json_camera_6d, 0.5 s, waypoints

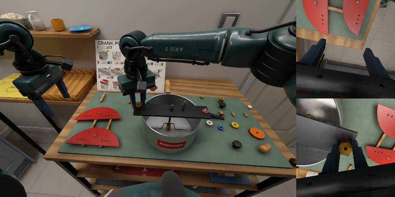R -36 20 453, 0 76 65, -89 29 -34, 25. L -303 16 412, 1 76 65, -8 65 -76, 78. Base. Head 9 41. Camera 1312, 0 -76 -65
{"right": {"position": [-0.036, 0.020, 0.453], "rotation": [0.449, 0.579, -0.680, -0.893, 0.289, -0.344], "gripper": 0.025}, "left": {"position": [-0.303, 0.016, 0.412], "rotation": [0.997, 0.044, -0.063, -0.076, 0.650, -0.756], "gripper": 0.078}, "base": [0.000, 0.000, 0.000], "head": [0.159, 0.708]}

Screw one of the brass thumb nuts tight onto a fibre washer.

{"right": {"position": [-0.036, 0.022, 0.457], "rotation": [-0.327, 0.606, -0.725, -0.945, -0.216, 0.246], "gripper": 0.000}, "left": {"position": [-0.303, 0.016, 0.412], "rotation": [0.997, 0.036, -0.063, -0.072, 0.649, -0.757], "gripper": 0.078}, "base": [0.000, 0.000, 0.000], "head": [0.159, 0.708]}
